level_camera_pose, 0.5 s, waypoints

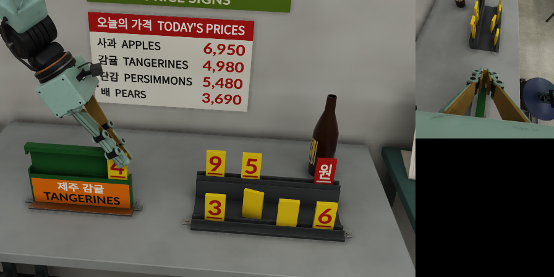R -183 623 990, 52 85 -3, -7 1 -100, 9. Camera 774, 2 50 87, 100 -3 0
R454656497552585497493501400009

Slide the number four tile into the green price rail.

R454657498552585497493501400040
